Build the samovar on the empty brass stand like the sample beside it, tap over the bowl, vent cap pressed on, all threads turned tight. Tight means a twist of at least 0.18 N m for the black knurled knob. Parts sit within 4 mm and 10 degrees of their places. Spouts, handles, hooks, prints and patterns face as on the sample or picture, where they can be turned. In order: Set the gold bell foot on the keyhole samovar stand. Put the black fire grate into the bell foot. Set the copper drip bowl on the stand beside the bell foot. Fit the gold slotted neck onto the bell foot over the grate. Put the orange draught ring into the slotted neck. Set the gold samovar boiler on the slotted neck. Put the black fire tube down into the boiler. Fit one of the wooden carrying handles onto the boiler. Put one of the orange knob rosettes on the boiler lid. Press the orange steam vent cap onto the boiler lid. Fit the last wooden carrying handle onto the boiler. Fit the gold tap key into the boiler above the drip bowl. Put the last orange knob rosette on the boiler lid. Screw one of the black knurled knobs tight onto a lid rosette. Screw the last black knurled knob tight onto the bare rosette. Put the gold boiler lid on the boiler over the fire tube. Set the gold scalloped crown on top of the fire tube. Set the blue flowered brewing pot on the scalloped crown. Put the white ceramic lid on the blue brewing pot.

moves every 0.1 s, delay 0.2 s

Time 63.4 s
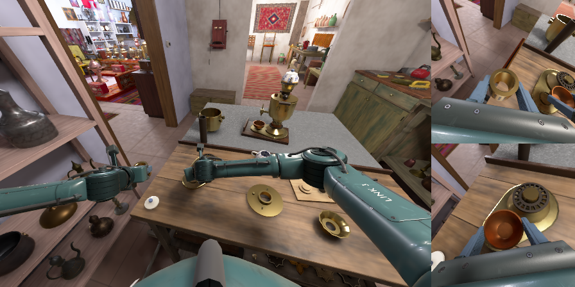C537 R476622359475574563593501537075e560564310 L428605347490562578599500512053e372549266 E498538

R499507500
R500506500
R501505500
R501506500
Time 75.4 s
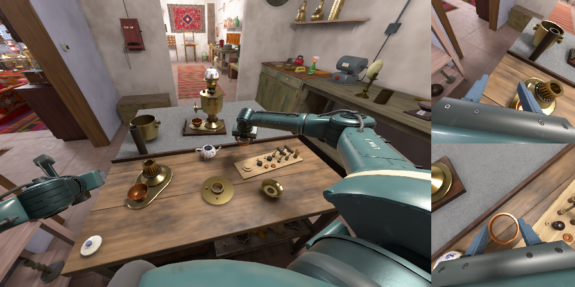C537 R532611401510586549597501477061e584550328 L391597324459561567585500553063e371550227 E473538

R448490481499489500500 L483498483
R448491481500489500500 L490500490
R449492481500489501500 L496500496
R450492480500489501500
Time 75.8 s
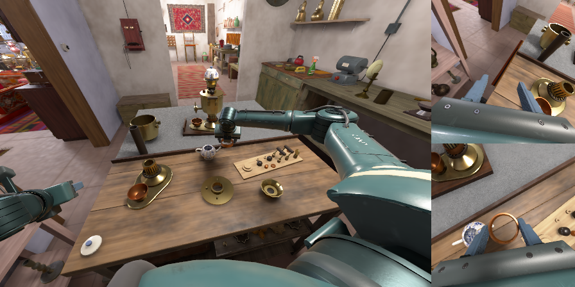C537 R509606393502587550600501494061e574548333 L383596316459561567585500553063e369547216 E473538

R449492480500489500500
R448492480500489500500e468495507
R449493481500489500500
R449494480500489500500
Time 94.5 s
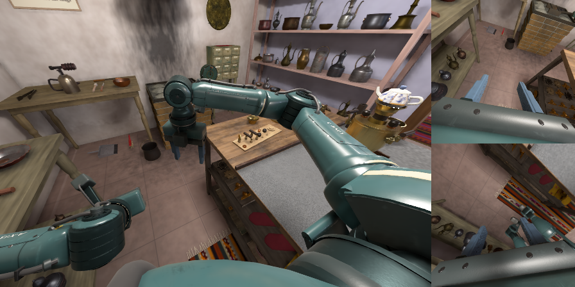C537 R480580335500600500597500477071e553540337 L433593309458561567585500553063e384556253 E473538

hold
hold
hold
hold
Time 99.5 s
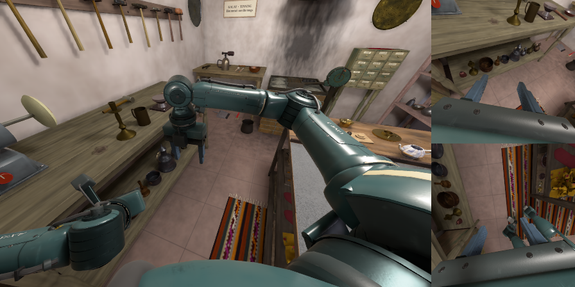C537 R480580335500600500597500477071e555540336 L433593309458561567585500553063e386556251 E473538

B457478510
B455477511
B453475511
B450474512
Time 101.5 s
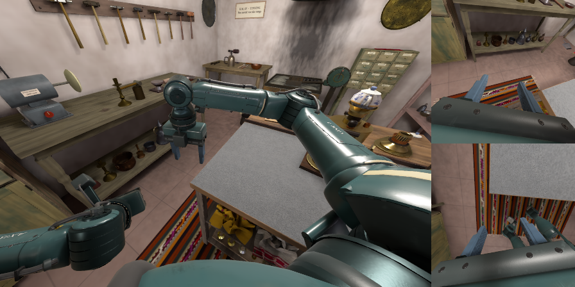C537 R480580335500600500597500477071e555540335 L433593309458561567585500553063e387556250 E473538

B434465515
B434465515
B434466516
B434466516
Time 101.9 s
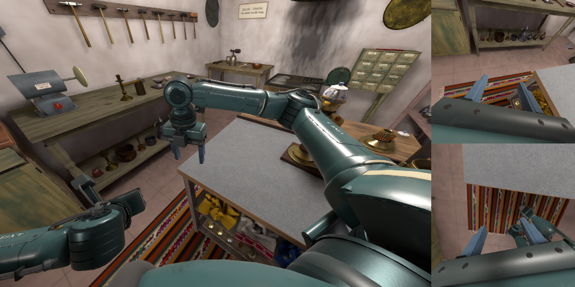C537 R480580335500600500597500477071e556540335 L433593309458561567585500553063e387556250 E473538

B435466515
B436466515
B438467515
B439468515
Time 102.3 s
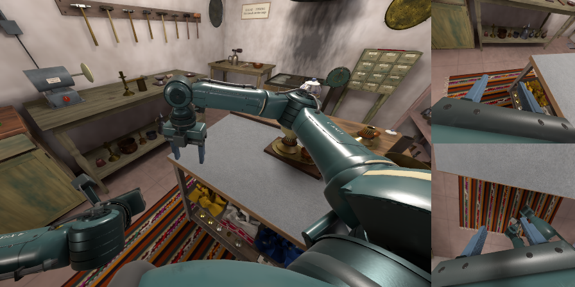C537 R480580335500600500597500477071e556540335 L433593309458561567585500553063e387556250 E473538

B439469514
B440469514
B442470514
B444471514
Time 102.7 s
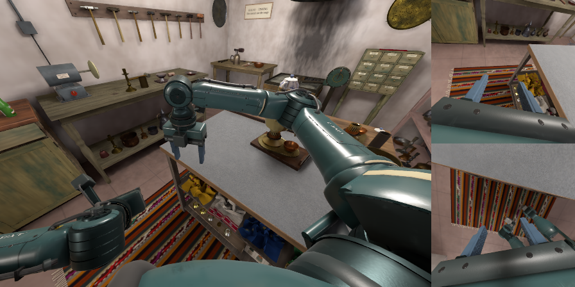C537 R480580335500600500597500477071e556540335 L433593309458561567585500553063e387556250 E473538

B445471513
B447472512
B449473512
B451475512
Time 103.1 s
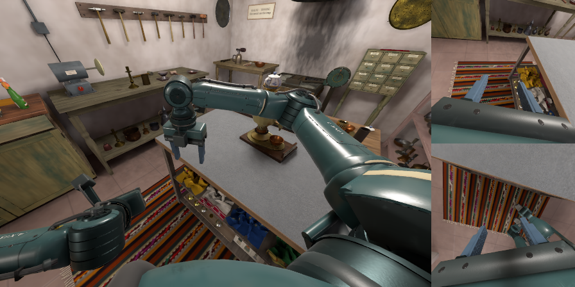C537 R480580335500600500597500477071e555540336 L433593309458561567585500553063e387556250 E473538

B453476511
B454477511
B457478510
B460479509
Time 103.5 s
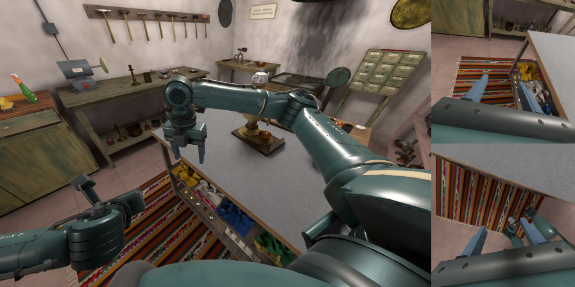C537 R480580335500600500597500477071e555540336 L433593309458561567585500553063e386556251 E473538

B462480509
B465482509
B468484508
B470485507
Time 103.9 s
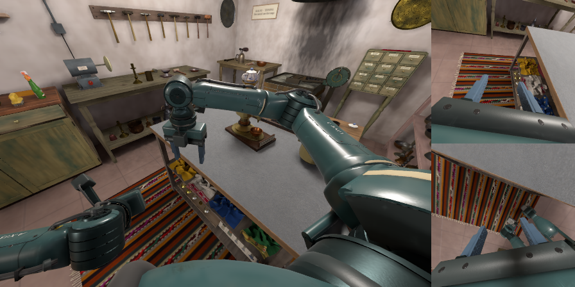C537 R480580335500600500597500477071e554540336 L433593309458561567585500553063e385556251 E473538

B473486506
B476487505
B479489505
B481491505
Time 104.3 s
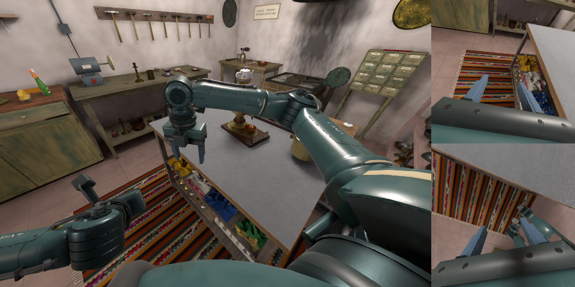C537 R480580335500600500597500477071e554540337 L433593309458561567585500553063e385556252 E473538

B484492504
B488493503
B491495502
B494497501
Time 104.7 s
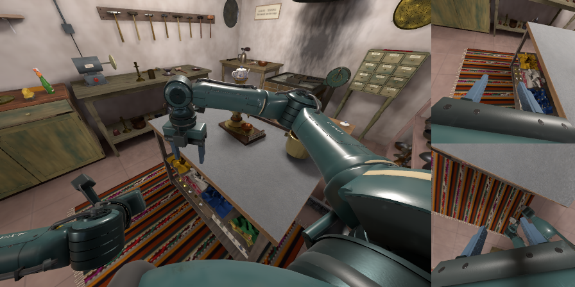C537 R480580335500600500597500477071e554540337 L433593310458561567585500553063e385556253 E473538

B496499501
hold
hold
hold
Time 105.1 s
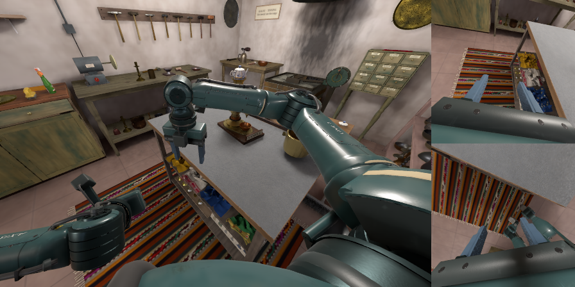C537 R480580335500600500597500477071e553540337 L433593309458561567585500553063e384556253 E473538

hold
hold
B499499502
B494496506
B488492513
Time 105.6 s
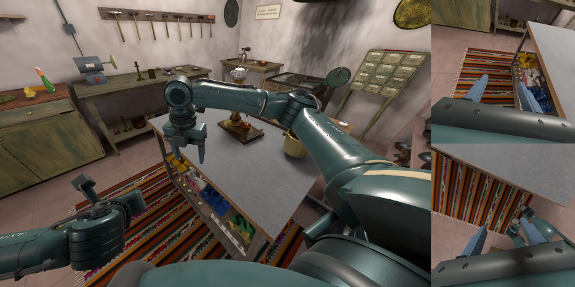C537 R480580335500600500597500477071e553540337 L433593309458561567585500553063e384556253 E473538

B482487520
B476483526
B471479532
B466475538
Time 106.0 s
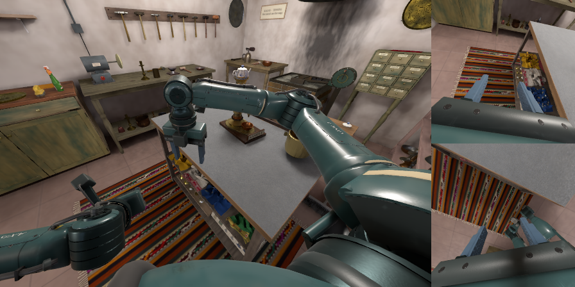C537 R480580335500600500597500477071e554540337 L433593309458561567585500553063e386556251 E473538

B462471543
B458468547
B455465551
B452463554
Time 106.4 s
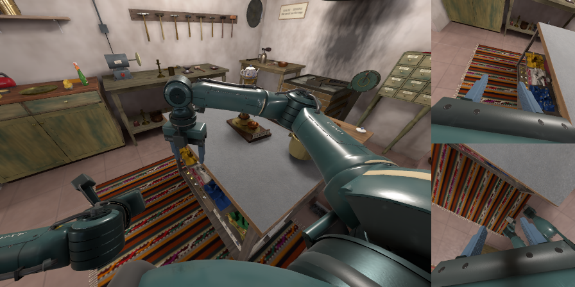C537 R480580335500600500597500477071e554540337 L433593309458561567585500553063e386556249 E473538

B450461557
B449461559
B449460559
B449460558
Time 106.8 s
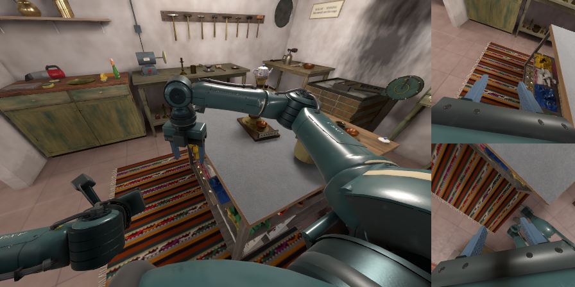C537 R480580335500600500597500477071e554540337 L433593309458561567585500553063e387556248 E473538

B449461558
B451462556
B453463554
B455466551
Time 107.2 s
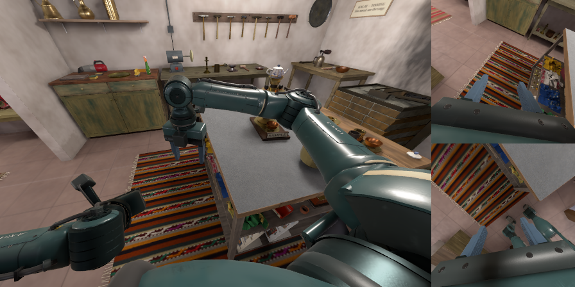C537 R480580335500600500597500477071e554540337 L433593309458561567585500553063e386556249 E473538

B458469547
B463472542
B468475537
B472479531
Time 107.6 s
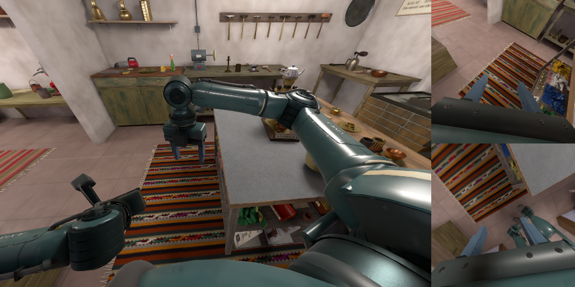C537 R480580335500600500597500477071e553540337 L433593310458561567585500553063e386556250 E473538

B477484525
B483488519
B490493512
B495497505
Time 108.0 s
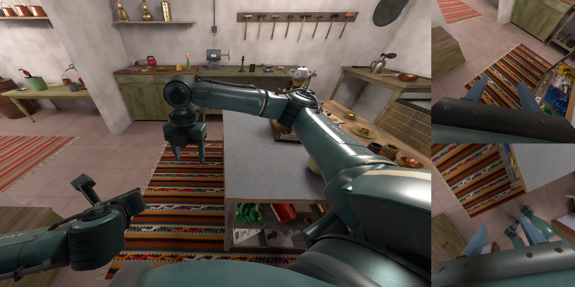C537 R480580335500600500597500477071e553540337 L433593310458561567585500553063e384556252 E473538

B500498499
B502495493
B503491487
B504487481
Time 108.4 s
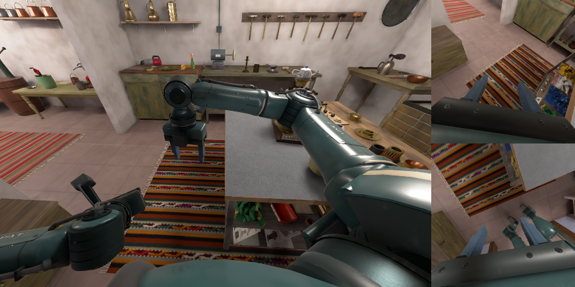C537 R480580335500600500597500477071e554540338 L433593310458561567585500553063e385556254 E473538

B506483475
B507479471
B508476466
B509473461
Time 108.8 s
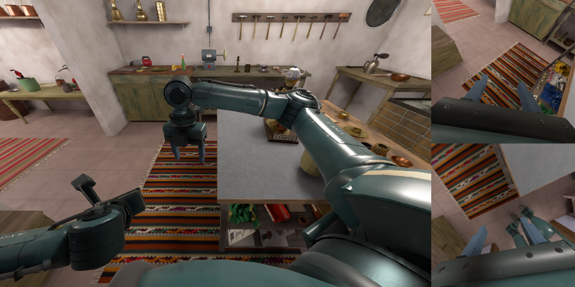C537 R480580335500600500597500477071e556540338 L433593309458561567585500553063e386556255 E473538

B510470458
B510468455
B511466451
B511464448
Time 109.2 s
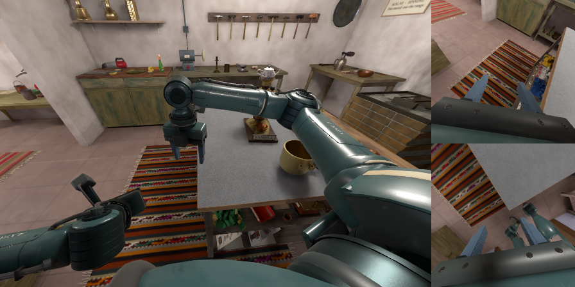C537 R480580335500600500597500477071e557540338 L433593309458561567585500553063e386556256 E473538

B511463447
B512462447
B512462446
B512462446
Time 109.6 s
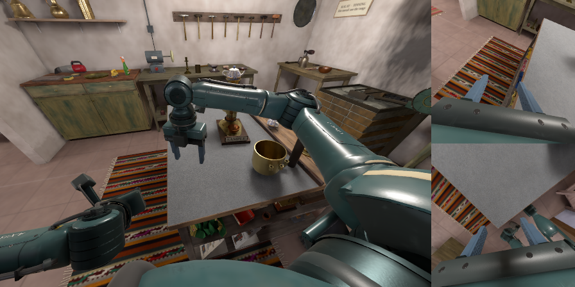C537 R480580335500600500597500477071e557540338 L433593309458561567585500553063e386556257 E473538

B512463447
B511464448
B511465450
B510468454
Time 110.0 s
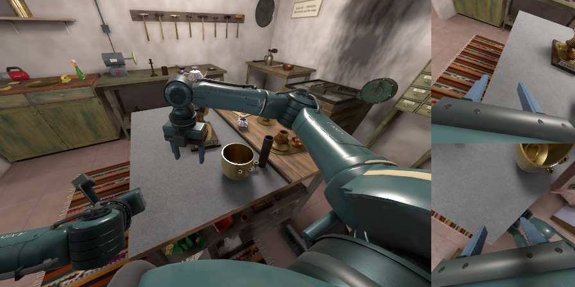C537 R480580335500600500597500477071e557540338 L433593309458561567585500553063e386556257 E473538

B510470457
B509472460
B508475464
B507479469
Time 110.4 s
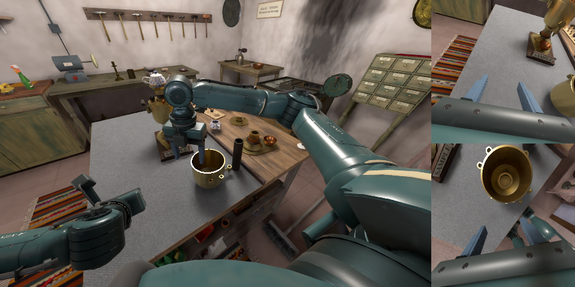C537 R480580335500600500597500477071e556540338 L433593309458561567585500553063e386556256 E473538

B506483475
B505486480
B504490486
B502494491
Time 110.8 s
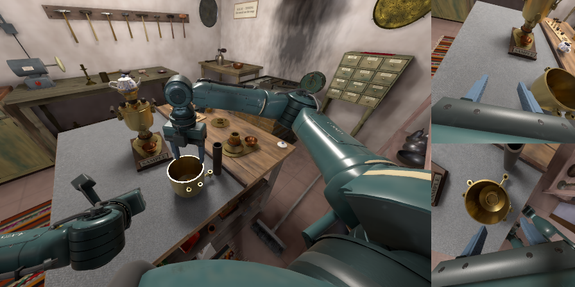C537 R480580335500600500597500477071e554540337 L433593309458561567585500553063e385556254 E473538

hold
hold
hold
hold
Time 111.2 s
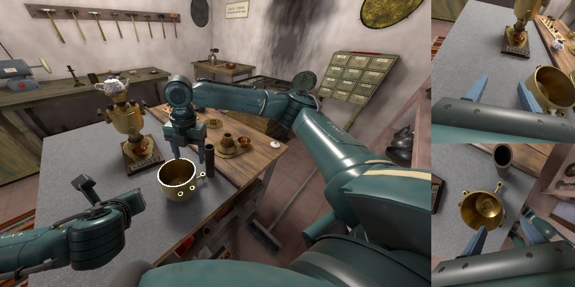C537 R480580335500600500597500477071e553540337 L433593309458561567585500553063e384556253 E473538

hold
R500504500500500500462
R500508501
R501516501
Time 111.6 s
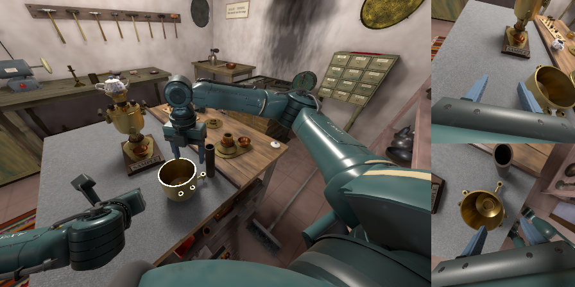C537 R480581335500600500597500477066e553540337 L433593309458561567585500553063e384556253 E473538

R501523502500501500500
R501526502
R500524502500501500500
R500518501
